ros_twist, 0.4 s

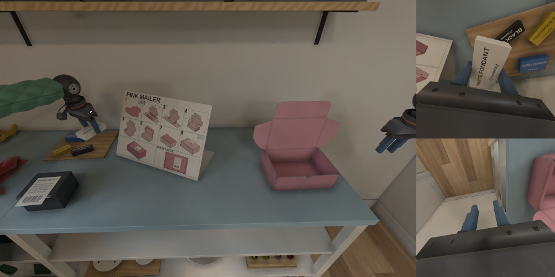R 646 -664 149, 14 0 -99, -3 100 0, 34. L 868 496 119, 14 -3 -99, 43 90 3, 56. Base. Head -2 35. Camera 148 -4 566, 81 -3 -58, -3 -100 0

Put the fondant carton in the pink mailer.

right_twist: {linear: {x: 0.001, y: 0.001, z: 0.000}, angular: {x: 0.00, y: 0.00, z: 0.00}}
right_gripper: {position: 0.034}
left_twist: {linear: {x: -0.237, y: -0.162, z: 0.013}, angular: {x: 0.06, y: 0.00, z: 0.18}}
left_gripper: {position: 0.046}
cmd_vel: {linear: {x: 0.000, y: 0.000}, angular: {z: 0.000}}
head: {pan: 0.00, tilt: 0.00}
